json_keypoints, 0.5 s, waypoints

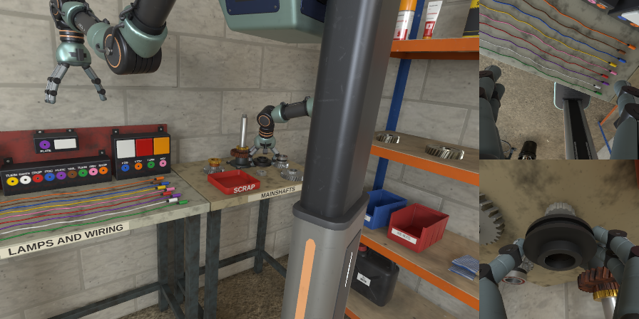R 354 -459 62, 23 -33 -92, 79 61 -3, 73, tips 0 -45 146, 12 44 147, -12 46 147. L 607 185 340, 0 0 -100, 0 -100 0, 126, tips 0 75 145, 12 -74 147, -12 -74 147. Base. Camera -284 598 449, 56 -77 -30, -80 -60 6
{"right": {"points": [326.6, -418.5, 172.0, 316.9, -486.9, 63.4, 390.8, -430.1, 61.1], "thumb": [0.0, -45.3, 145.6], "index": [11.5, 44.4, 146.7], "middle": [-11.5, 45.8, 146.9]}, "left": {"points": [607.5, 185.3, 459.6, 607.3, 112.4, 339.5, 607.2, 258.5, 339.7], "thumb": [0.0, 75.1, 145.4], "index": [11.5, -74.1, 146.5], "middle": [-11.5, -74.1, 146.5]}, "base": [0.0, 0.0, 0.000]}

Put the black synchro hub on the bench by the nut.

{"right": {"points": [325.3, -417.6, 136.5, 321.3, -481.7, 27.7, 384.0, -433.6, 25.7], "thumb": [0.0, -38.3, 145.6], "index": [11.5, 38.4, 146.7], "middle": [-11.5, 39.8, 146.9]}, "left": {"points": [607.2, 185.9, 459.6, 607.0, 112.8, 339.7, 606.9, 258.9, 339.6]}}
